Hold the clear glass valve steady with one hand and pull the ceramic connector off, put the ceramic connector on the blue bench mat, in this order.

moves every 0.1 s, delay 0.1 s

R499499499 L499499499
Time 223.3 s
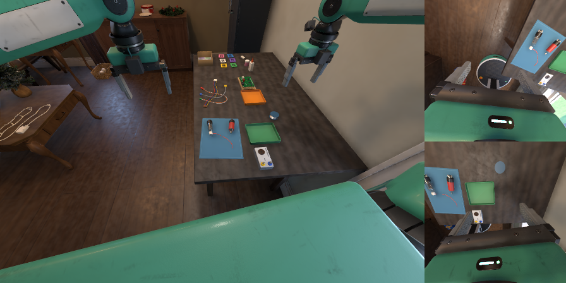C553 R582574375500600500597500523110e632506296 L450569347500600500597500523110e376528292

R499500499 L499501499
R499505499e498506502 L499506498e501508501
R500512498e498513502 L499513498e501515501
R500518498e499520502 L499518499e501520501
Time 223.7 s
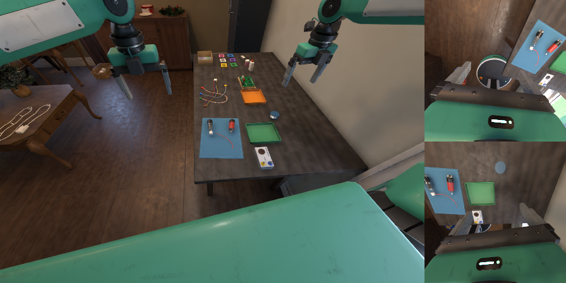C553 R582574375500600500597500523110e631506297 L450569347500600499597500523110e376528292

R499522499e499522503 L500523499e501523501
R499525499e498523504 L500526499e500525501
R499524499e498522503 L499525499e500525501
R499522498e498522502 L499522499e500524501
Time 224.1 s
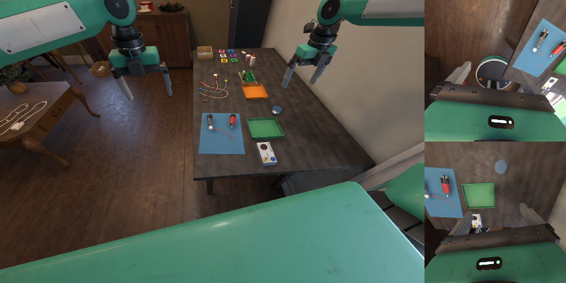C553 R582575375500600500597500522110e632507297 L451570347500600499597500523110e376528293

R499520498e498522502 L499520498e501523501
R500521499e499522502 L499522498e500524501
R500519499e498521503 L499520499e500522501
R499519499e498520502 L499519499e501521501
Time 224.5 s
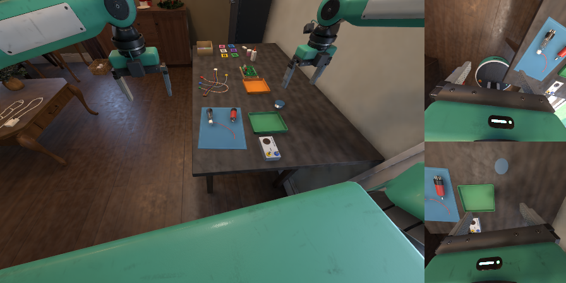C553 R582576375500600500597500522110e632506297 L450571347500600499597500523110e376528293

R499520499e498521502 L500520499e501522501
R499520499e498522502 L500521499e501523501
R499520499e498522502 L499521499e501523501
R499520499e499522502 L499521499e500523501
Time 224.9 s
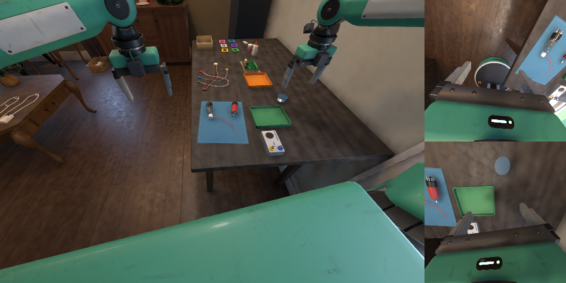C553 R582576375500600500597500522110e632505297 L451570347500600499597500523110e376527293

R500520498e499521502 L499521498e500522501
R500517498e498519502 L500517499e501520501
R499511499e497517501 L499511499e502516500
R499504499 L499504499e501509500
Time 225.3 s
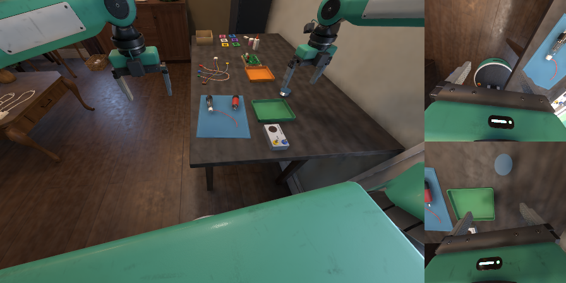C553 R582575375500600500597500522110e632505297 L451570347500600499597500523110e376527293

hold
hold
hold
hold
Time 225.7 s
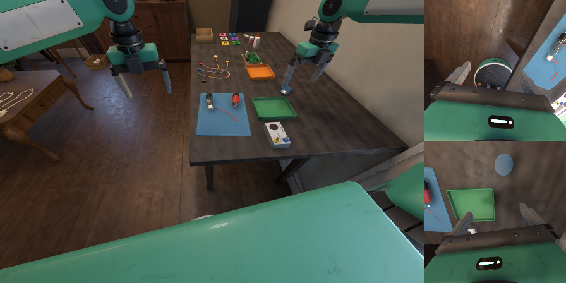C553 R582574375500600500597500522110e631506297 L450569347500600499597500523110e376527293

R489499497502501501460 L505501504499500500460
R478500494505501502460 L512502509498501500460
R466500491508502503460 L519503515497502499460
R457501489510503504462 L523504519497502499478
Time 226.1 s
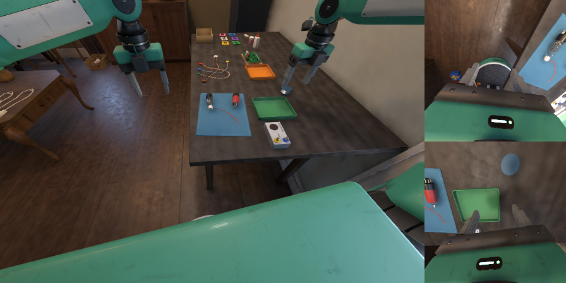C553 R576574374498600505598501521065e631505296 L454570350500600497597500522070e379528295

R450501487511503504500 L527504523497502499500
R446501487512503505500 L529505525496502499500
R445501487512503506500 L530505525496503499500e540503522
R444501487512503506500 L530506525496503499500
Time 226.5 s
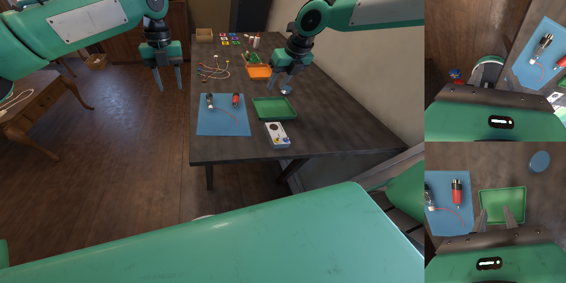C553 R555575369493597521598504517038e627500296 L466572360502600491598500519052e392530304

R444502487512503506500e475485513 L530506525496502499500
R444503488512503505500e479497521 L530507525496502499500
R444504489513503506500e480507529 L530508525496503500500
R445504490513504506500e478512534 L530509524496503500500
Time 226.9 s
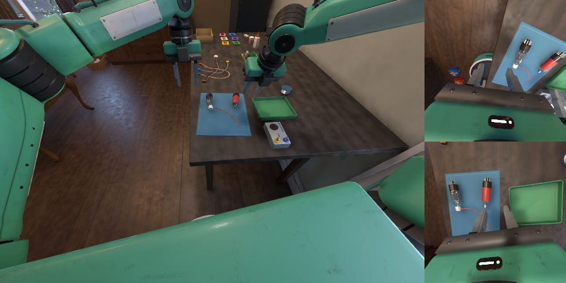C553 R532577364487591539599508514038e618494301 L479575371502599484599500515052e411531313

R445505491512503506500e472515539 L530511523497502499500
R445507494512503506500e467520542 L529513522497502499500
R450509497511503505500e464520540 L525516518497502499500
R458511501510503505500e463514532 L520517513497502499500
